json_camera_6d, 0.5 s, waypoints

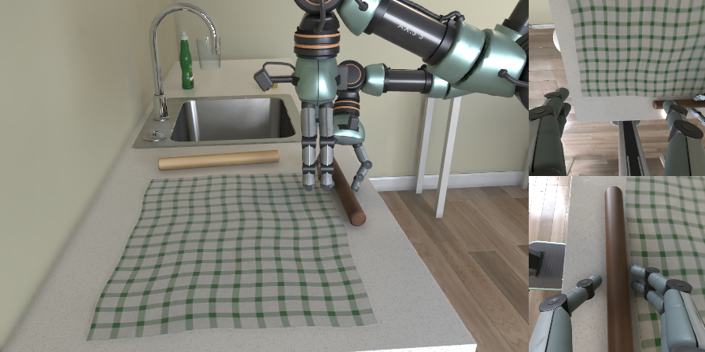R 169 14 1009, -8 99 -14, -99 -10 -11, 40, tips 0 -30 146, 12 27 147, -12 27 147. L 72 -26 671, 2 91 41, 3 -41 91, 126, tips 0 75 145, 12 -74 147, -12 -74 147. Base. Camera 453, -2 -91 -41
{"right": {"position": [0.169, 0.014, 1.009], "rotation": [0.121, -0.131, -0.984, -0.989, -0.096, -0.109], "gripper": 0.040, "thumb": [0.000, -0.030, 0.146], "index": [0.012, 0.027, 0.147], "middle": [-0.012, 0.027, 0.147]}, "left": {"position": [0.072, -0.026, 0.671], "rotation": [-0.999, 0.005, 0.038, 0.032, -0.411, 0.911], "gripper": 0.126, "thumb": [0.000, 0.075, 0.145], "index": [0.012, -0.074, 0.147], "middle": [-0.012, -0.074, 0.147]}, "base": [0.000, 0.000, 0.000]}

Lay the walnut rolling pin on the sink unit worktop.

{"right": {"position": [0.169, 0.016, 1.010], "rotation": [0.122, -0.130, -0.984, -0.989, -0.098, -0.110], "gripper": 0.013, "thumb": [0.000, -0.018, 0.145], "index": [0.012, 0.020, 0.147], "middle": [-0.012, 0.017, 0.147]}, "left": {"position": [0.071, -0.026, 0.672], "rotation": [-0.999, 0.004, 0.038, 0.032, -0.412, 0.911], "gripper": 0.126, "thumb": [0.000, 0.075, 0.145], "index": [0.012, -0.074, 0.147], "middle": [-0.012, -0.074, 0.147]}, "base": [0.000, 0.000, 0.000]}
